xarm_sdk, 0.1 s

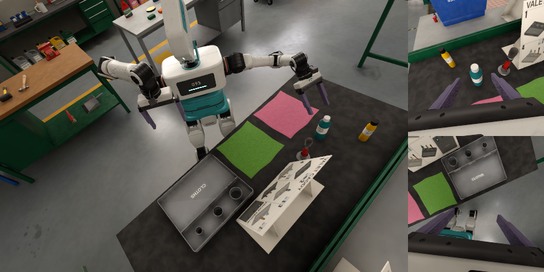R 415 -146 411, 0 0 -100, 0 -100 0, 128. L 376 573 190, 63 23 -74, 34 -94 0, 92. Base. Camera 1016 58 1044, -60 -8 -80, 15 97 -21
right.set_servo_cartesian([415.4, -146.1, 411.0, -180.0, 0.1, 0.0])
right.set_gripper_position(850)
left.set_servo_cartesian([375.7, 573.3, 189.6, -179.8, -42.3, 20.0])
left.set_gripper_position(611)
base.move(0.0, 0.0, 0.0)

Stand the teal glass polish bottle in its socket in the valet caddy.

left.set_servo_cartesian([383.8, 576.8, 176.6, -179.7, -42.3, 19.9])
